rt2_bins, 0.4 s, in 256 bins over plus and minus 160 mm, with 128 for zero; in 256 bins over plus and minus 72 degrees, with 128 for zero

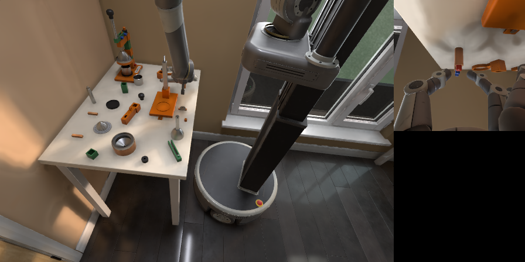R 475 -116 832, 27 -72 -64, 95 32 4, 35, tips 0 -31 176, 30 125 157, 0 28 178, -30 122 159. Base. Camera 113 766 1426, 18 -65 -74, -93 -35 8

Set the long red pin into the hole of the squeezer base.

0 128 128 119 128 129 128 195 128 128 128 128 128 128 128 128 128 128 128 128 128 128 128
